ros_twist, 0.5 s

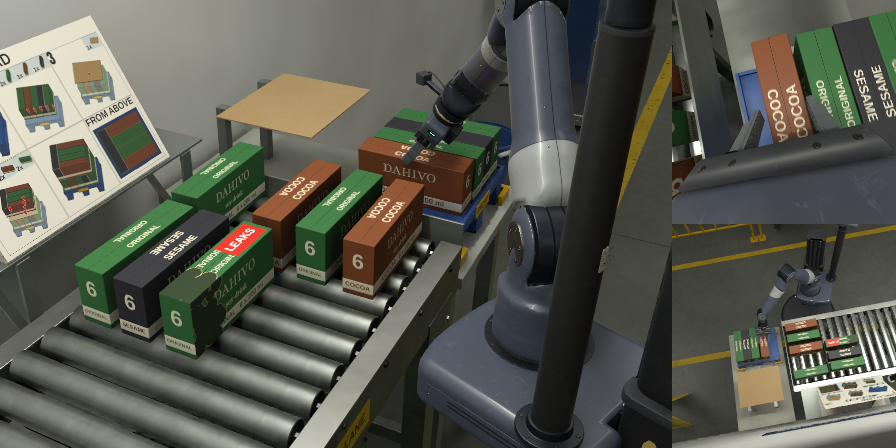R 566 -277 959, 58 6 -81, 33 -93 17, 63. Base. Camera -423 886 1699, 62 -59 -52, -69 -73 0

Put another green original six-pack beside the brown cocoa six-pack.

twist: {linear: {x: 0.017, y: 0.120, z: 0.147}, angular: {x: 0.02, y: 0.03, z: 0.31}}
gripper: {position: 0.063}
cmd_vel: {linear: {x: 0.000, y: 0.000}, angular: {z: 0.000}}
